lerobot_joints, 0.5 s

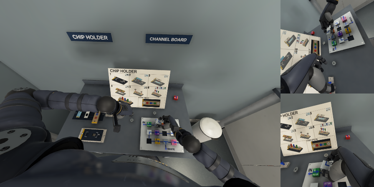R joints -6 45 -47 126 -3 -38 96, 352 -60 83, 6 71 -70, 99 -15 -7, 13, tips 15 28 124, 16 67 125, 6 45 63, -10 43 56, -22 42 51. L joints 52 58 -87 139 38 -70 28, 320 158 131, -5 29 -96, -57 78 27, 47, tips 15 -4 124, 15 -89 125, 6 -44 74, -10 -41 66, -22 -39 60. Torso joints 846. Base. Head 12 54. Camera 121 15 698, 57 12 -81, 21 -98 0
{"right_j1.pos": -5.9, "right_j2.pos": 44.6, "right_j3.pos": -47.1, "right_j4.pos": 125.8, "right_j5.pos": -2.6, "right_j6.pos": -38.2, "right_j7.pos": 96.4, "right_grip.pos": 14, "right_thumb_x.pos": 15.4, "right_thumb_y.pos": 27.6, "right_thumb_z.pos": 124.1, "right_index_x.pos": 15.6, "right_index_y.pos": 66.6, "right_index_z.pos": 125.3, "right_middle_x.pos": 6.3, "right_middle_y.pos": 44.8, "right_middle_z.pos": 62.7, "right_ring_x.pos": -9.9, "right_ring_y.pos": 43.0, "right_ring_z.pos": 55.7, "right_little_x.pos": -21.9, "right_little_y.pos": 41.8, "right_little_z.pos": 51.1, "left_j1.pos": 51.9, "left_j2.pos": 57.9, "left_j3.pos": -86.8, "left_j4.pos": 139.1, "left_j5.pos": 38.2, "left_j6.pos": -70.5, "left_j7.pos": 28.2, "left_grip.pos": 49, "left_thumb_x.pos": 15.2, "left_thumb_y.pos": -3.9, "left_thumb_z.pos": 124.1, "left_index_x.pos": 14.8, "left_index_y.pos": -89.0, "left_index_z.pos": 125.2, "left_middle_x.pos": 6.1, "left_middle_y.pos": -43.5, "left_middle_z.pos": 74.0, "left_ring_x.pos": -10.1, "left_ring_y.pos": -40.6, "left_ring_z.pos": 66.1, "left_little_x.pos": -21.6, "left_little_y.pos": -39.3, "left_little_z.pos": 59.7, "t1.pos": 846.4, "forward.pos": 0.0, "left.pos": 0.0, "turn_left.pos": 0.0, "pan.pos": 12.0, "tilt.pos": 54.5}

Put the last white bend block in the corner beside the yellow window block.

{"right_j1.pos": -5.8, "right_j2.pos": 49.3, "right_j3.pos": -59.0, "right_j4.pos": 126.3, "right_j5.pos": -0.5, "right_j6.pos": -27.5, "right_j7.pos": 88.4, "right_grip.pos": 0, "right_thumb_x.pos": 17.3, "right_thumb_y.pos": 48.6, "right_thumb_z.pos": 117.3, "right_index_x.pos": 18.5, "right_index_y.pos": 45.6, "right_index_z.pos": 118.3, "right_middle_x.pos": 6.3, "right_middle_y.pos": 44.3, "right_middle_z.pos": 62.9, "right_ring_x.pos": -10.1, "right_ring_y.pos": 42.4, "right_ring_z.pos": 55.9, "right_little_x.pos": -21.2, "right_little_y.pos": 41.1, "right_little_z.pos": 51.2, "left_j1.pos": 51.8, "left_j2.pos": 57.9, "left_j3.pos": -86.9, "left_j4.pos": 139.1, "left_j5.pos": 38.2, "left_j6.pos": -70.4, "left_j7.pos": 28.2, "left_grip.pos": 49, "left_thumb_x.pos": 15.2, "left_thumb_y.pos": -4.0, "left_thumb_z.pos": 124.1, "left_index_x.pos": 14.7, "left_index_y.pos": -89.2, "left_index_z.pos": 124.9, "left_middle_x.pos": 6.0, "left_middle_y.pos": -43.5, "left_middle_z.pos": 74.1, "left_ring_x.pos": -10.1, "left_ring_y.pos": -40.7, "left_ring_z.pos": 65.7, "left_little_x.pos": -21.5, "left_little_y.pos": -39.4, "left_little_z.pos": 59.5, "t1.pos": 846.9, "forward.pos": 0.0, "left.pos": 0.0, "turn_left.pos": 0.0, "pan.pos": 12.0, "tilt.pos": 54.4}
